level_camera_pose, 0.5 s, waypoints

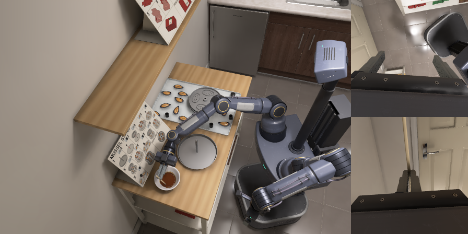R -208 1310 569, -34 21 -92, 94 0 -35, 5. L 228 1322 380, -7 100 5, 57 0 82, 110. Base. Camera 1503, -8 81 58, 100 10 0
R448828392466521408594500465005 L557831345493600505557500582110 B500500500

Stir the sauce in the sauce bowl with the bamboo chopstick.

R455827403466521408594500465000
